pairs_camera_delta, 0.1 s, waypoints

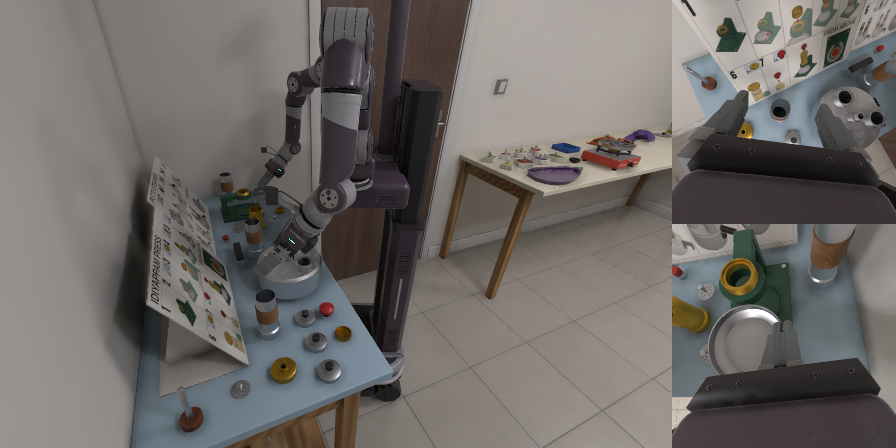R -338 -177 1441, -64 76 8, -47 -47 75, 2. L -147 74 717, -66 58 47, 20 -47 86, 94. Base. Camera 690, 2 -86 -52

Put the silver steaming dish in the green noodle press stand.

R: position x=-51 y=+44 z=+3 rotation rx=-0.8 ry=-0.1 rz=-0.8 grip=-2 | L: position x=+0 y=+0 z=+0 | base forward=+0 left=+0 turn_left=+0.0
